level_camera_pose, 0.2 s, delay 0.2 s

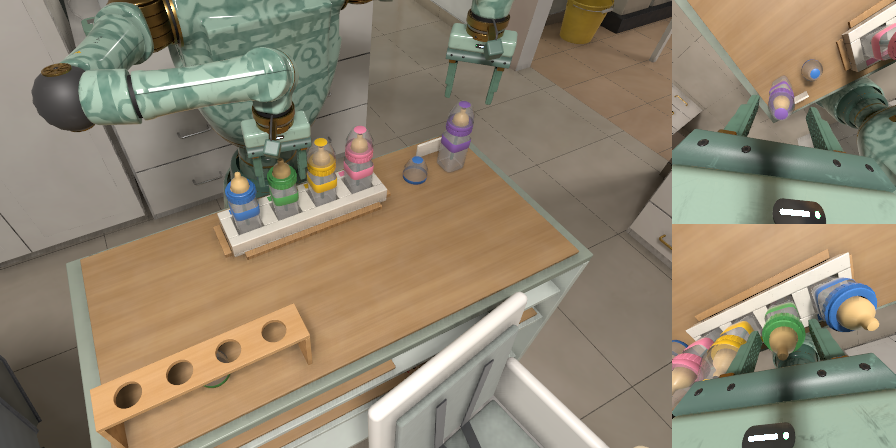R -103 588 629, 0 100 0, -96 0 -28, 66. L 255 501 765, 0 100 -1, -95 0 30, 66. Base. Camera 725, 0 76 65, 100 0 0
R474647407500600500404500472066 L564625441500600499405500530066 B500500500

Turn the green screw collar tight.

R474647407500600500405500467050
